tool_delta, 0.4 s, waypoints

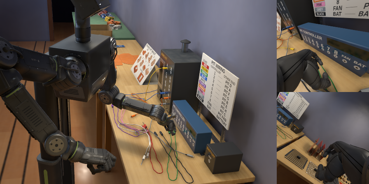R -73 652 782, 33 94 7, 92 -34 17, 13, tips 14 22 91, 14 58 91, 6 37 62, -9 34 56, -18 33 50. L 258 914 1438, 47 85 -23, -26 -12 -96, 14, tips 14 -21 90, 14 -58 92, 5 -37 62, -8 -34 56, -18 -33 50. Base. Camera 994, 2 42 91, 100 -5 0

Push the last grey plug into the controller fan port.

R508500496500499500501t500500500i500499500m500500500r500500500l500500499 L497495497499500500501t500500500m500500501r500500500l500500500 B513486472
